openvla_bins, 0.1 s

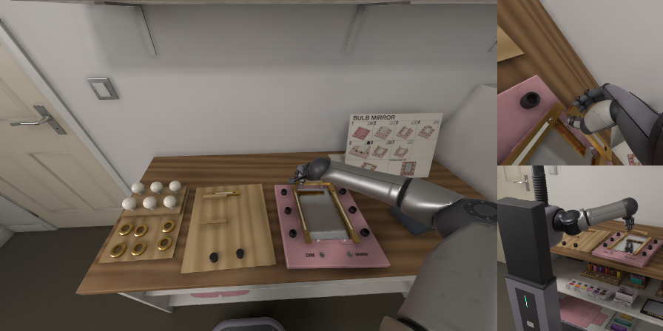R 214 69 698, 5 72 70, -3 -70 72, 14, tips 12 26 104, 20 53 105, 5 53 105, -8 36 47. Base. Head -3 43. Camera 600, 0 -73 -68

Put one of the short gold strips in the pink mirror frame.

128 130 130 128 128 128 0 128 126 129 128 129 129 128 129 128 128 128 128 128 128 128 128 128
